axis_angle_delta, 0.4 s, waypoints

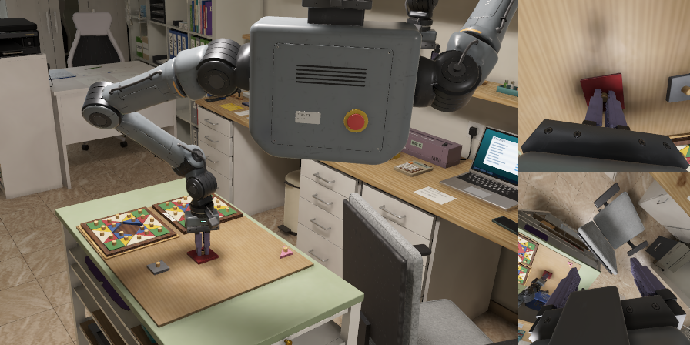R 496 -219 531, 0 0 -100, 0 -100 0, 94. L 208 347 31, 0 0 -100, -43 90 0, 11. Base. Camera -1138 -34 866, 91 15 -39, 17 -99 2

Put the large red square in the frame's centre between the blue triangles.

left position: 0.2 0.7 2.4; rotation: -0.01 0.00 -1.00 2.4; gripper: 0.0
base: 0.0 0.0 0.0
